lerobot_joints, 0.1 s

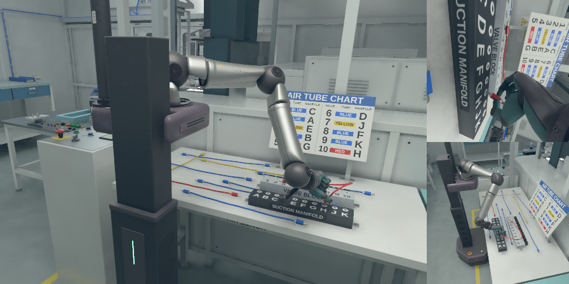R joints 47 95 -42 88 -33 -86 -30, 290 -500 68, 35 -73 -59, 90 43 0, 2, tips 19 33 107, 19 55 107, 6 45 63, -10 43 56, -22 41 51. Torso joints 880. Base. Camera -749 -530 554, 87 40 -29, 43 -90 2
{"j1.pos": 47.0, "j2.pos": 95.3, "j3.pos": -41.9, "j4.pos": 88.1, "j5.pos": -33.0, "j6.pos": -86.3, "j7.pos": -30.3, "grip.pos": 2, "thumb_x.pos": 18.7, "thumb_y.pos": 33.3, "thumb_z.pos": 107.5, "index_x.pos": 18.7, "index_y.pos": 55.5, "index_z.pos": 107.4, "middle_x.pos": 6.5, "middle_y.pos": 44.8, "middle_z.pos": 62.7, "ring_x.pos": -10.4, "ring_y.pos": 43.0, "ring_z.pos": 55.8, "little_x.pos": -21.9, "little_y.pos": 41.5, "little_z.pos": 51.0, "t1.pos": 879.9, "forward.pos": 0.0, "left.pos": 0.0, "turn_left.pos": 0.0}

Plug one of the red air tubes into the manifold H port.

{"j1.pos": 47.3, "j2.pos": 95.6, "j3.pos": -41.6, "j4.pos": 87.5, "j5.pos": -31.7, "j6.pos": -86.7, "j7.pos": -31.8, "grip.pos": 0, "thumb_x.pos": 23.2, "thumb_y.pos": 58.4, "thumb_z.pos": 91.8, "index_x.pos": 24.9, "index_y.pos": 33.4, "index_z.pos": 88.5, "middle_x.pos": 6.5, "middle_y.pos": 44.8, "middle_z.pos": 62.6, "ring_x.pos": -10.6, "ring_y.pos": 43.3, "ring_z.pos": 55.5, "little_x.pos": -21.2, "little_y.pos": 40.7, "little_z.pos": 51.2, "t1.pos": 880.0, "forward.pos": 0.1, "left.pos": 0.0, "turn_left.pos": 0.0}
